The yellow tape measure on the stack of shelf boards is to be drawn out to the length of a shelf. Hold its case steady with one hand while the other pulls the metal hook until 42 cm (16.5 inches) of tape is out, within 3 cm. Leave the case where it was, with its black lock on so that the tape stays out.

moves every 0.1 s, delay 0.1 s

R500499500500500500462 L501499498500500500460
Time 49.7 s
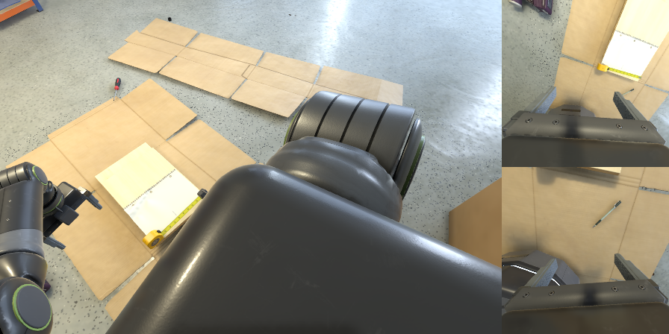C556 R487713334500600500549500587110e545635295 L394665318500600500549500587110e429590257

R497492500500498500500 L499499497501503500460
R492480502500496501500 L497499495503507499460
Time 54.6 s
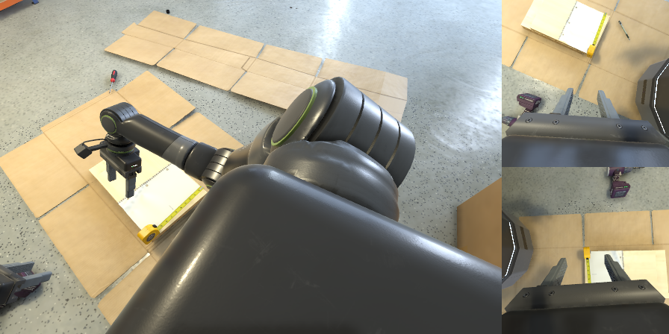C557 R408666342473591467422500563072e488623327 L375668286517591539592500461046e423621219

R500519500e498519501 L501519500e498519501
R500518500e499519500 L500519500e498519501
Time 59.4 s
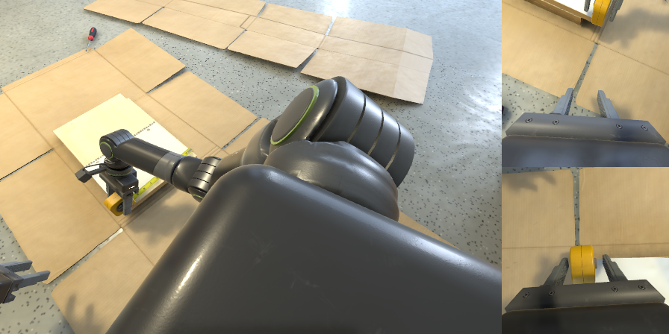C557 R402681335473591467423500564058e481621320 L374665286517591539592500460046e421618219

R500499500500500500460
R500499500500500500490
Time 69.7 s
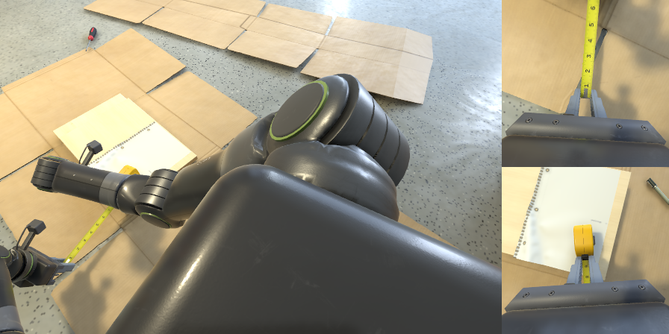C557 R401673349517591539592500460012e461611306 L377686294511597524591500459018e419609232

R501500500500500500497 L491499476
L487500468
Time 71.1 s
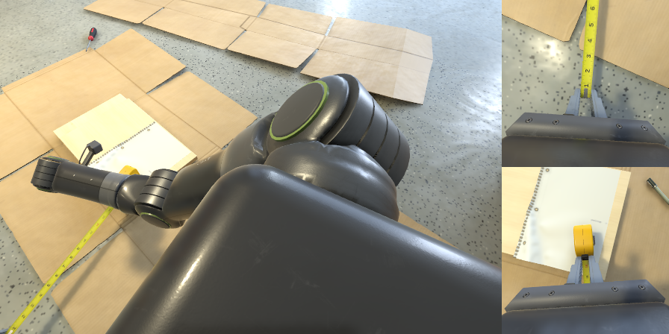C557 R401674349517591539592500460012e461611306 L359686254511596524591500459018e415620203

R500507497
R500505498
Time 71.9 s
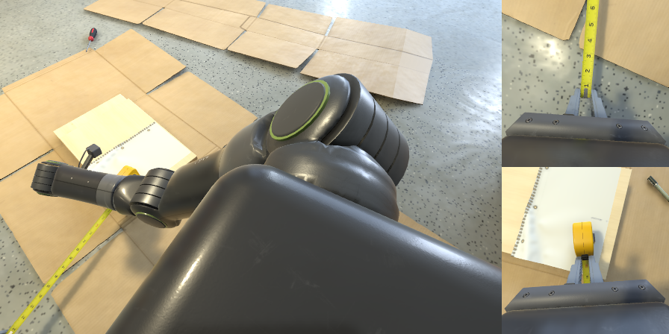C557 R400675348518590540591500460012e459610306 L359686253511597524591500459018e414620204

R501503499499500500538 L501499500500500500528
R501502500499500500540
R501501500499500501540
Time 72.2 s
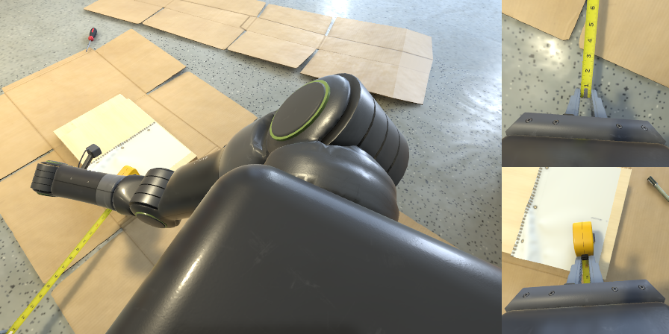C557 R400675348518590540591500460012e459610306 L359686253511597524591500459018e415620204

R501501500499500501540
R500500500499500500532 L500499500
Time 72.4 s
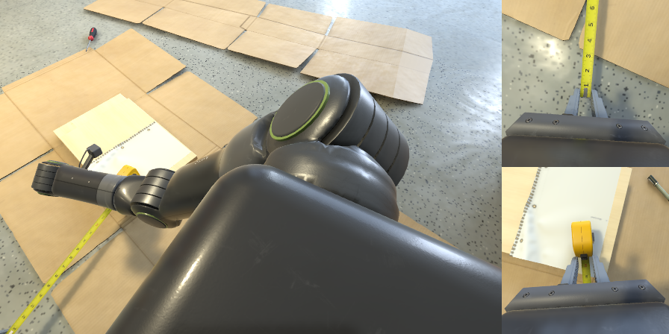C557 R401676348517590539591500460033e459610306 L359686253511597524591500459027e415620203

hold
hold
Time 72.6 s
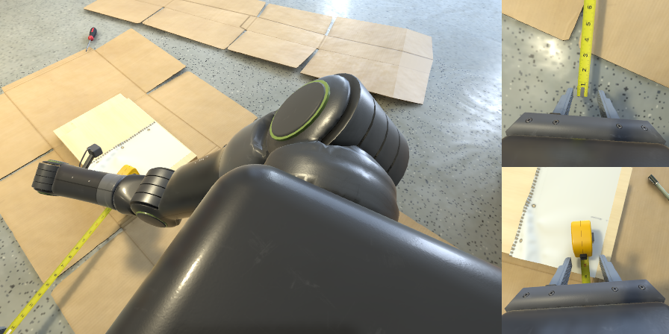C557 R401676348518590539591499460052e459610306 L359686253511597523591500459046e415620203

hold
hold
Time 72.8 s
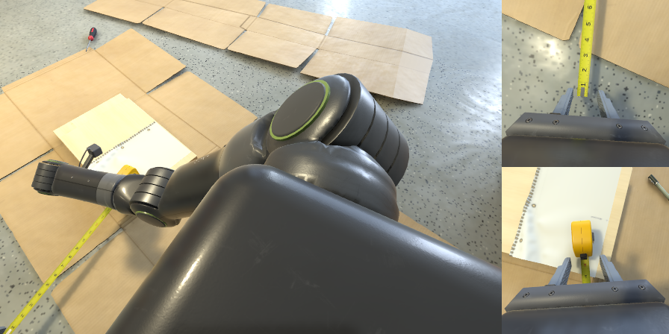C557 R400676348518590539591499460058e459610306 L359686253511597524591500459046e415620203

R501499501 L500497500
R504502506 L501488500
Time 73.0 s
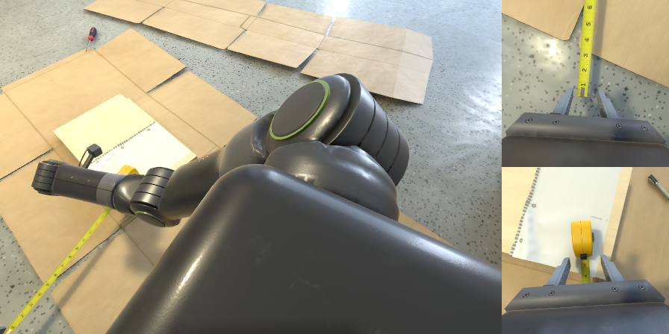C557 R400676348518591539591499460058e459610306 L359686253511597523591500459046e415620203

R507505512 L501476499
R509507515 L500465500
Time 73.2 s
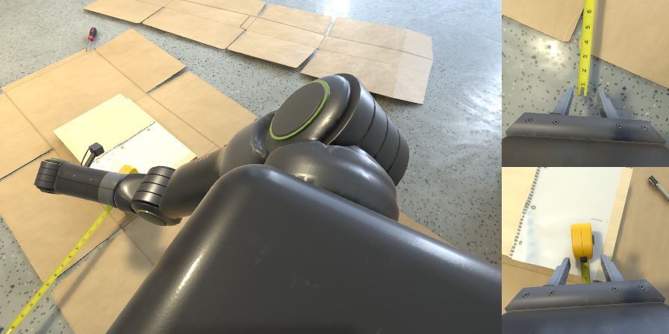C557 R402677350518590539591499460058e460610307 L359683253511597523591500459046e415620203

R509507516 L500459500
R508507515 L500464500
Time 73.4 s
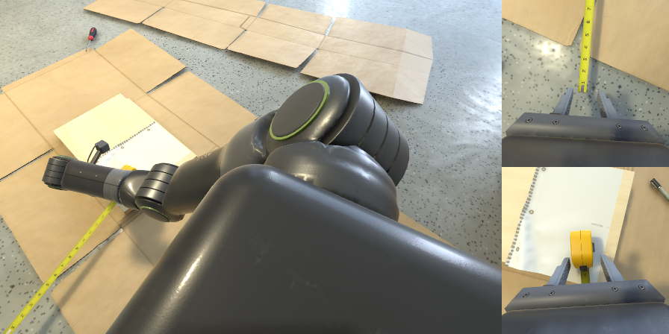C557 R403678353518591539591499459058e461610309 L359674254510597524591500459046e415620202

R506505512 L500474500
R504502507 L500486500
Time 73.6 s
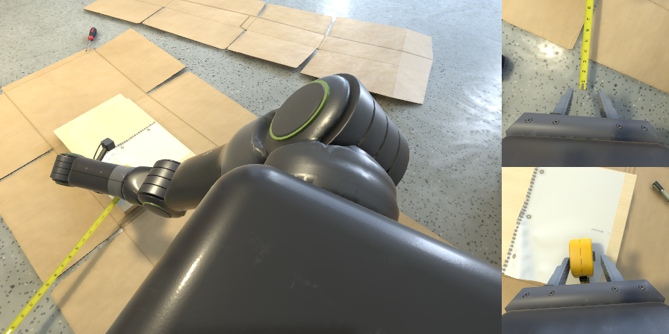C557 R405680356518591539591499460058e461610311 L359667253510597524591500459046e415620201

hold
hold
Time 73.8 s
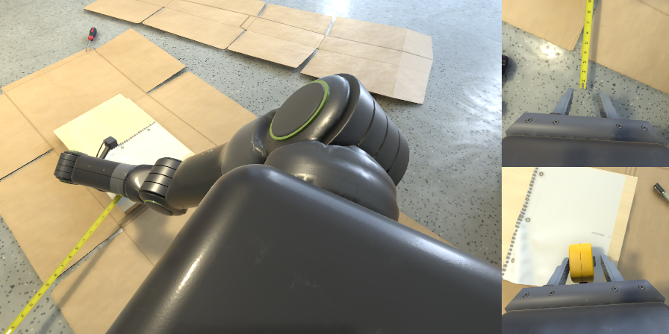C557 R406681358518591539591499460058e462610312 L359665253510597524591500459046e414620201

R500499500500500501460
R500499500500500501460
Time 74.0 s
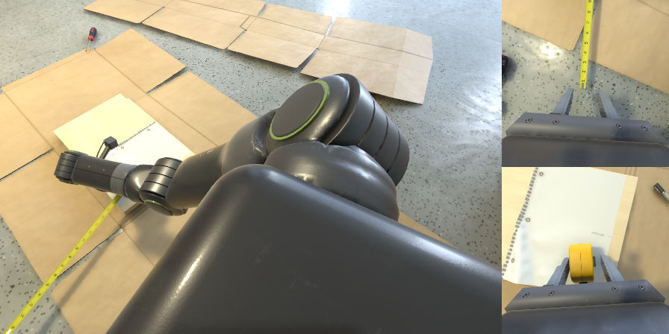C557 R406680358518591539591500460058e462610312 L359665253511597523591500459046e414620201

R501499500500500500460
hold
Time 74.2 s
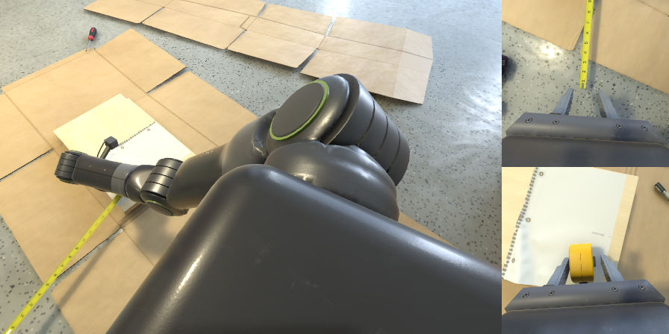C557 R406681358517591539591500460058e462611312 L359665253511597523591500459046e414620201

R500499500500500500460
R500499500500500500461
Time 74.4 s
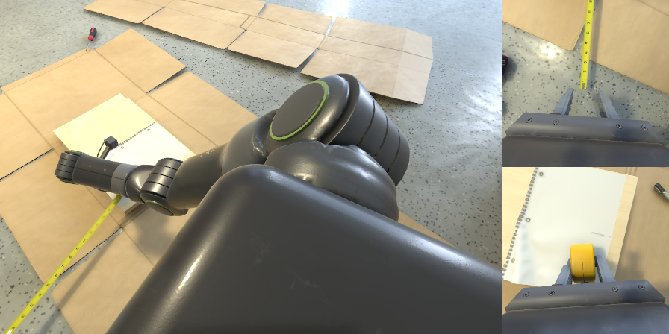C557 R406680358517591539591500460039e462611312 L359665253511597523591500459046e414620201

hold
R501492500
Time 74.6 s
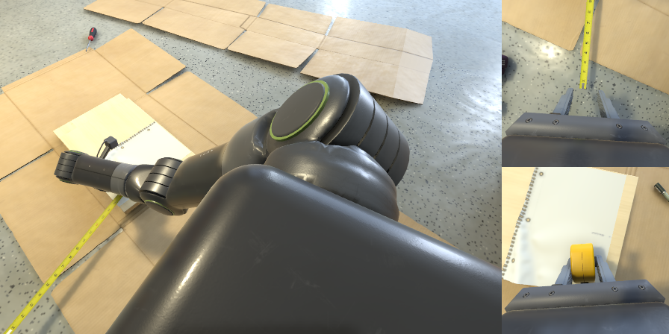C557 R406680358517591538591500460039e462610312 L359665253511597523591500459046e414620201

R501486500
R500483500
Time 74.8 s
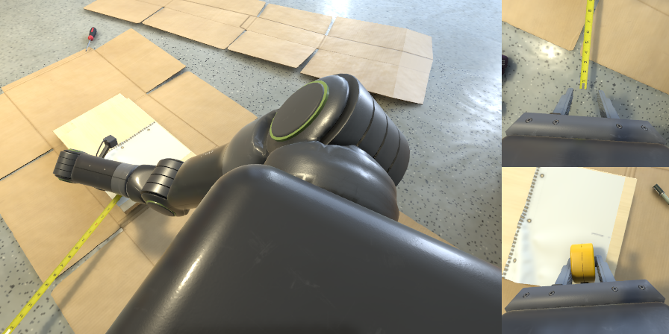C557 R406679358517591538591500460039e463611312 L359665253511597523591500459046e414620201

R500485499
R501490499
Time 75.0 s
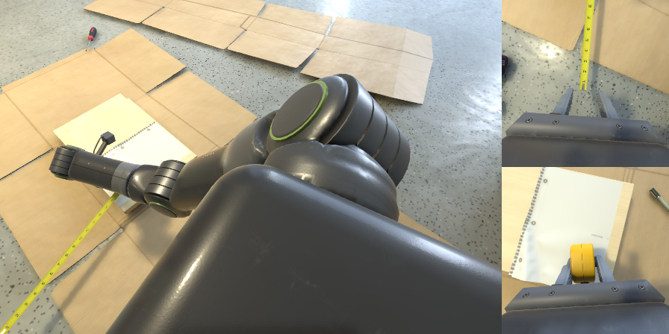C557 R406675358517591539592500460039e464612312 L359665253511597523591500459046e414620201

hold
hold
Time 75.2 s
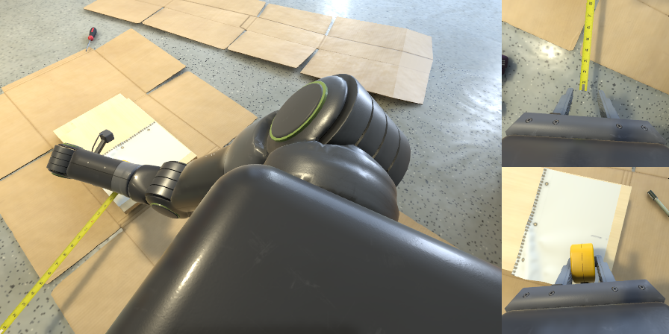C557 R406674358517591539591500460039e464613311 L359665253511597523591500459046e414620201

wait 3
R499499500
hold
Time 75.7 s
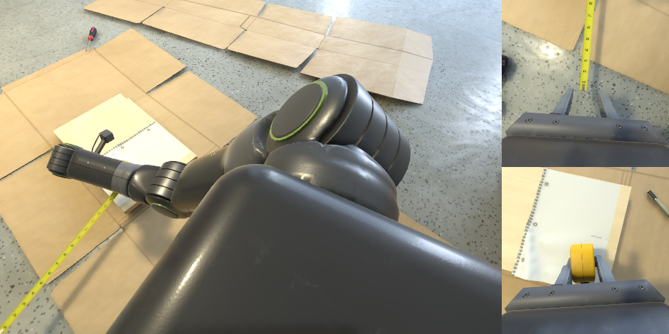C557 R406674358517591539591500460039e464613311 L359665253511597523591500459046e414620201

hold
hold
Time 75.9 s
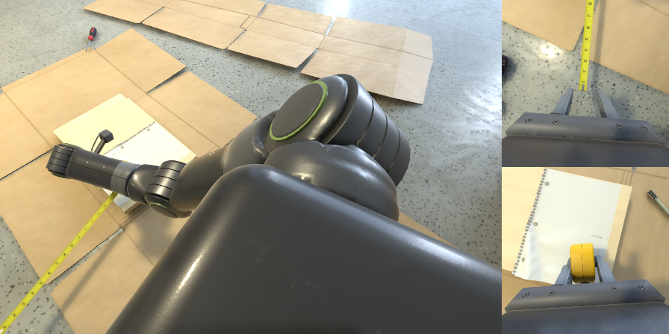C557 R405674358517591539591500460039e464612312 L359665253511597523591500459046e414620201

R497497503500495500500
R493496507500490500500
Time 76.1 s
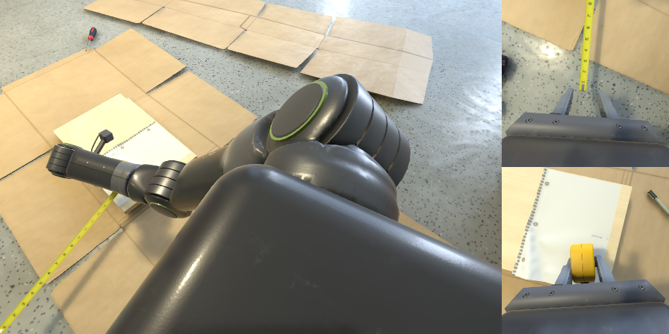C557 R405674358517591539591500460039e464612312 L359665253511597523591500459046e414620201

R489495509500486501500
R487495510500483501500
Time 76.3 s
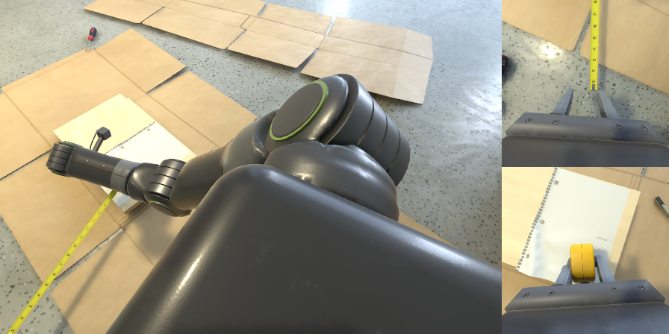C557 R404673359515591540594499467039e464612312 L359665253511597523591500459046e414620201

R487494511501482500500
R487494511501482500500
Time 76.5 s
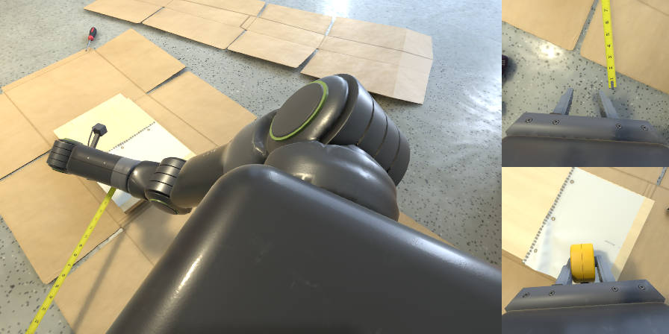C557 R400672362507591542598500483039e464612313 L359665253511597523591500459046e414620201

R487495510500481500500
R487496509500481501500
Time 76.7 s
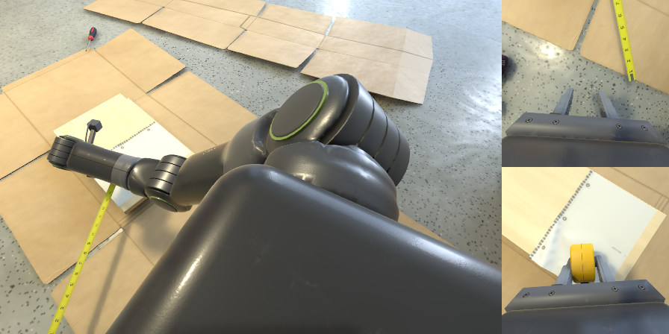C557 R397671364502590543600500497039e464611314 L359665253511597523591500459046e414620201

R487496508500481501500
R488497507500481500500
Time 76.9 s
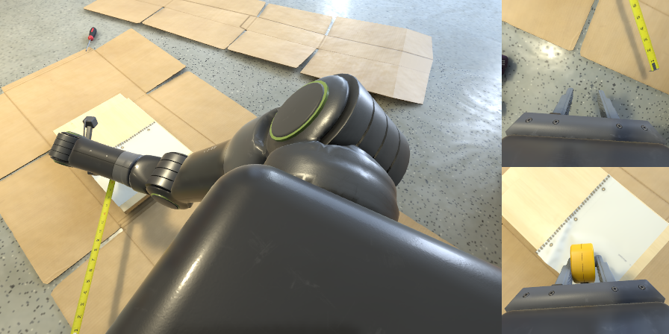C557 R394671366495590542599500512039e464611315 L359665253511597523591500459046e414620201

R488498506500482500500
R489498505500482500500
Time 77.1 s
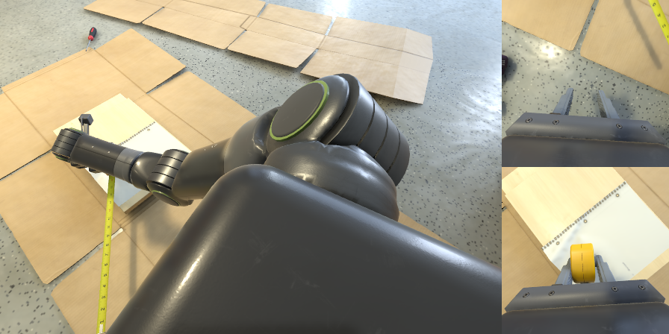C557 R392671368491591541597500523039e464610317 L359665253511597523591500459046e414620201

R490498504500482500500
R491498503500481501500
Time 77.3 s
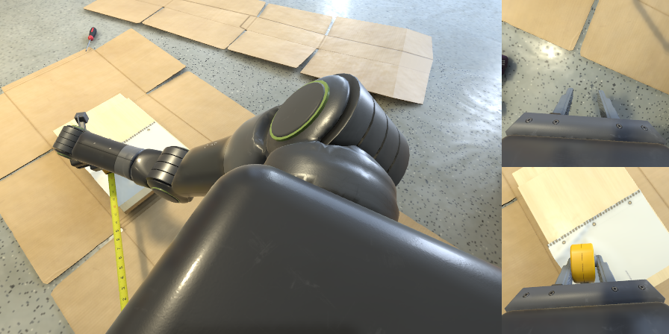C557 R389671369484591539592499539039e464610318 L359665253511597523591500459046e414620201

R492498501500481501500
R493499500500482500500
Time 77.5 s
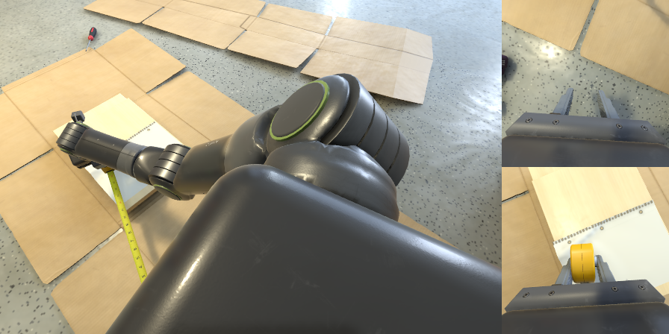C557 R387670370478590536585500553039e465610320 L359665253511597523591500459046e414620201

R493499500500482500500
R495498499500481500500
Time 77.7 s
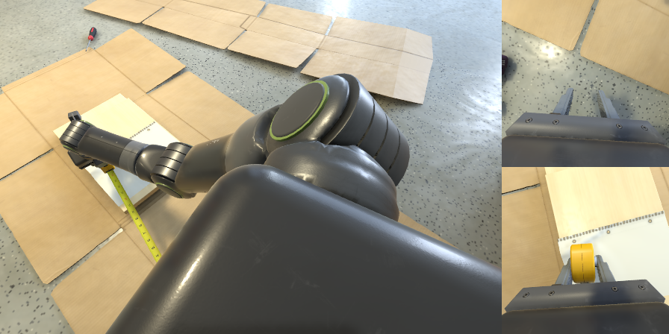C557 R385671369473591533577500564039e466610321 L359665253511597523591500459046e414620201

R496498497500481500500
R497499495500482500500
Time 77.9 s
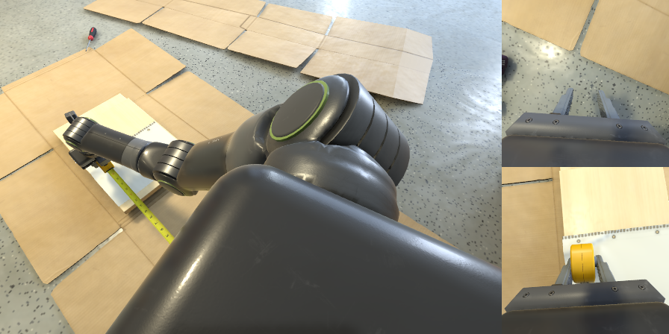C557 R384670369469591529566500575039e466610322 L359665253511597523591500459046e414620201

R498499494500482500500
R499498494500482500500
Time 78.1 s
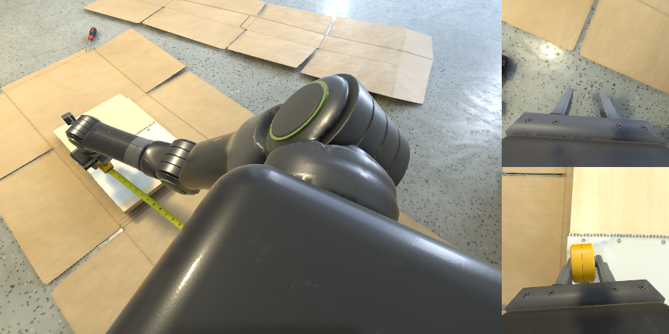C557 R383671368465591524555499583039e467610323 L359665253511597523591500459046e414620201

R500498493500481500500
R502499491499481500500
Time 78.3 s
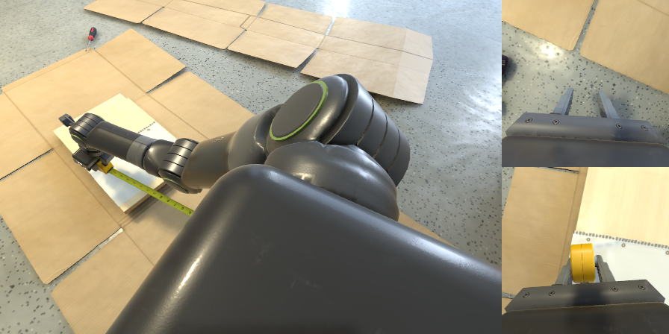C557 R383670367462591519543499590039e468610324 L359665253511597523591500459046e414620201

R503499489499482500500
R503498489500482501500
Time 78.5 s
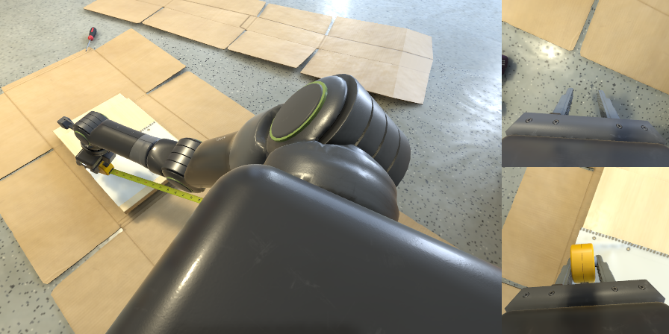C557 R384671365460591512529500596039e470611325 L359665253511597523591500459046e414620201

R505498489500481501500
R506499488500481500500
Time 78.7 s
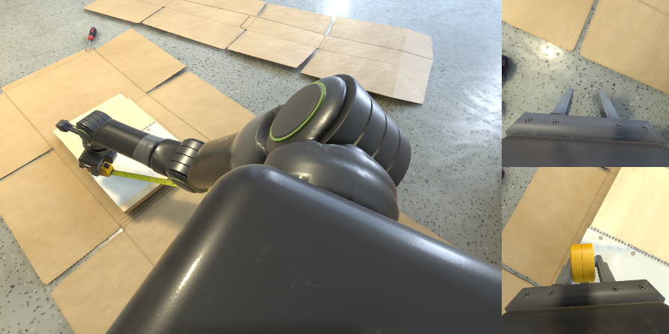C557 R384670362458590506515500599039e471612325 L359665253511597523591500459046e414620201

R507498486500482500500
R508498485500482500500
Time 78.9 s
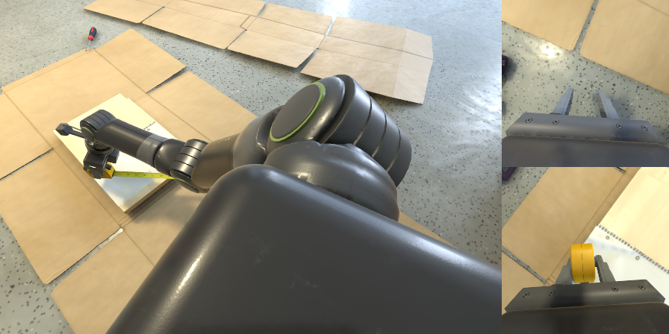C557 R385671360457590502504500600039e473613325 L359665253511597523591500459046e414620201

R509499485500481500500
R510499484500481500500
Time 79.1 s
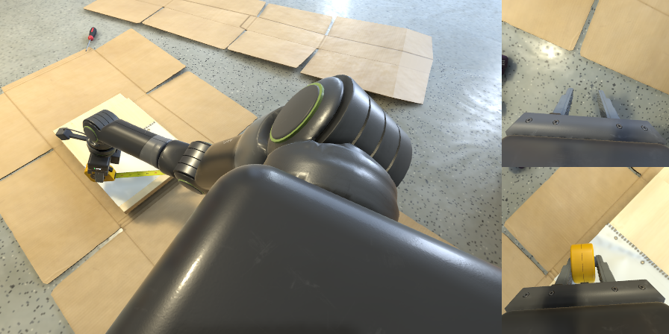C557 R387670356458590494486500599039e475614325 L359665253511597523591500459046e414620201

R511499484500482500500
R511499484500482500500
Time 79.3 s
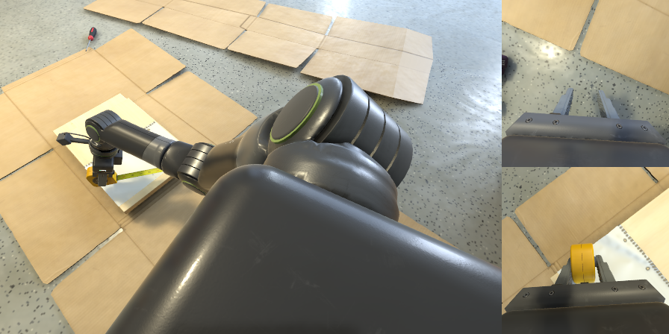C557 R390670352459590488472500596039e476615325 L359665253511597523591500459046e414620201

R512499484500481500500
R514498482500481500500
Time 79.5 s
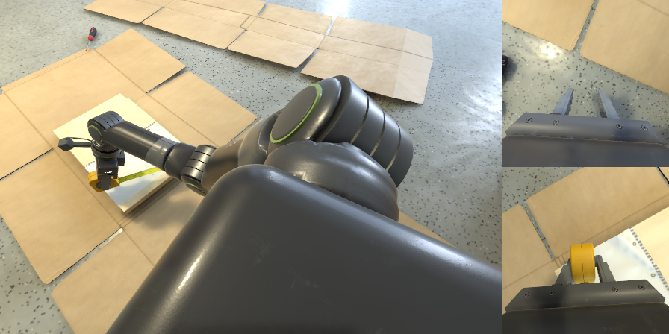C557 R392670349461590483458499591039e478617325 L359665253511597523591500459046e414620201

R515499482500482500500
R515499482500482500500
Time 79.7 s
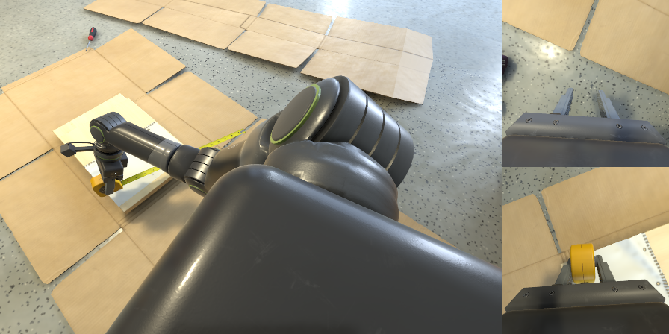C557 R395670346463591479449499586039e480618324 L359665253511597523591500459046e414620201

R514500484500481500500
R512503486499482500500
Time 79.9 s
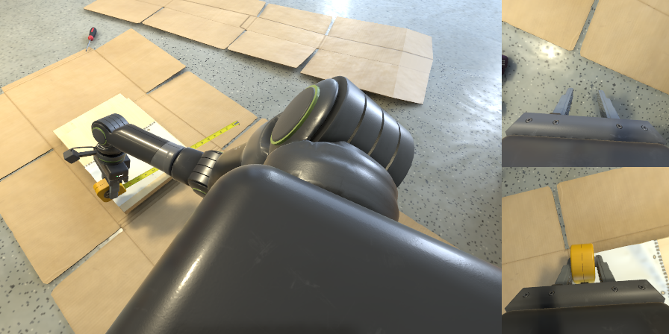C557 R398671342467591474437499578039e481619323 L359665253511597523591500459046e414620201

R510512488499488499500
R508521491500494500500
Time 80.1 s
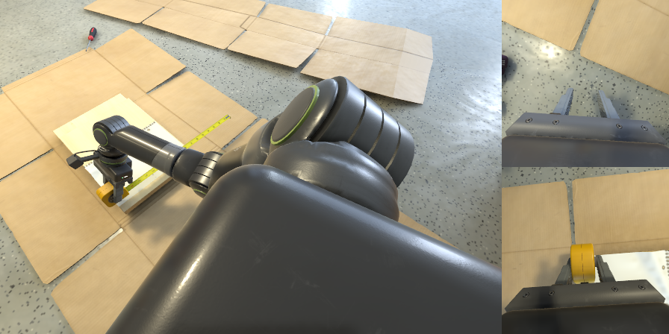C557 R401672338472590468425500566039e482620323 L359665253511597523591500459046e414620201

R505521495
R502516499501499500521
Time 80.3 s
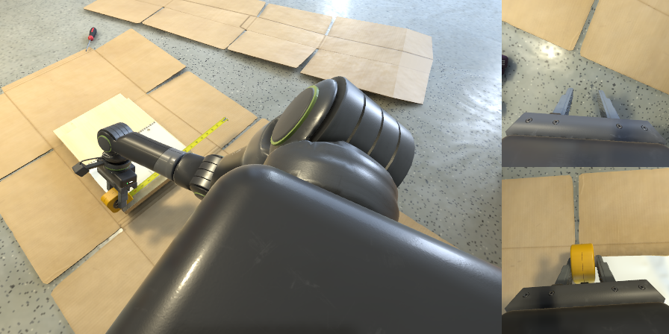C557 R402676337473590467423500564039e482621321 L359665253511597523591500459046e414620201

R500508500
hold
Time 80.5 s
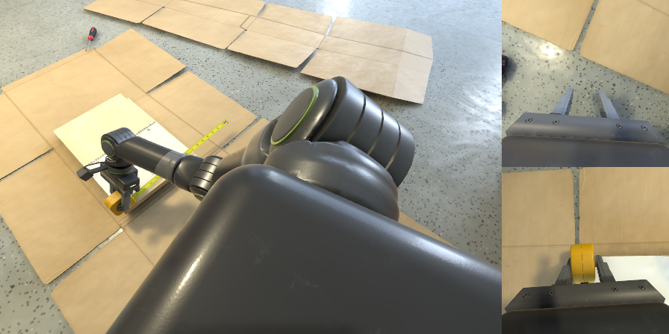C557 R403680336473590467422500563039e482621321 L359665253511597523591500459046e414620201

hold
hold
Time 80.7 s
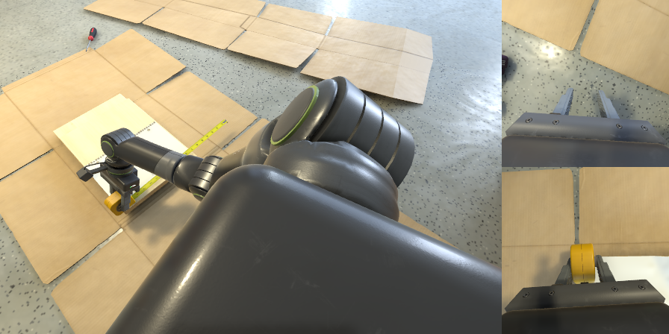C557 R402681336473591468422499563040e481621321 L359665253511597523591500459046e414620201

hold
hold
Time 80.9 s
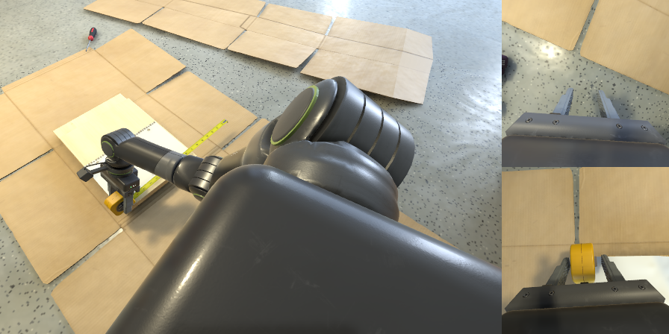C557 R403681336473591468423500563060e482621321 L359665253511597523591500459046e414620201

hold
R501497501
R503489504
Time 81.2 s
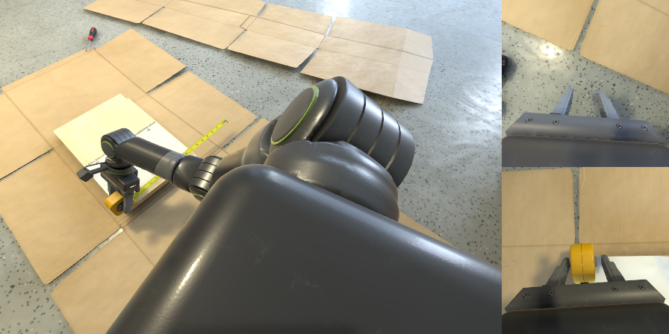C557 R403681336473591467423500563060e482621321 L359665253511597523591500459046e414620201

R506479507
R509468510
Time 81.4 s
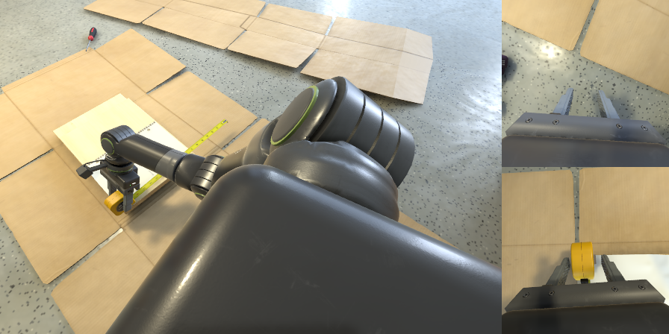C557 R403678338473591468423499563060e482621321 L359665253511597523591500459046e414620201

R509459511
R508455509
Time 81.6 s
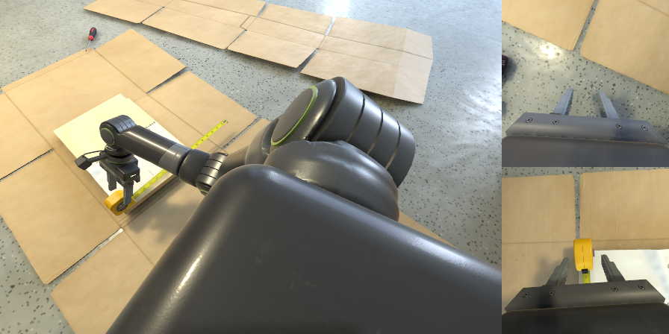C557 R405670340473591468423499563060e485621323 L359665253511597523591500459046e414620201

R506457507
R504465505
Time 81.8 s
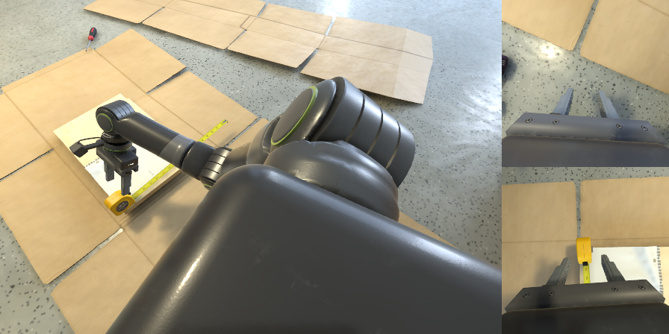C557 R407660342473591468423499563060e486620326 L359665253511597524591500459046e414620201

R502475502
R501487501
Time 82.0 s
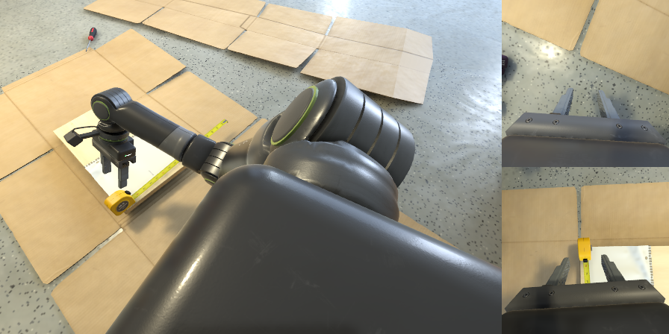C557 R408653343473591468423499563060e487619329 L359665253511597523591500459046e414620201

hold
hold
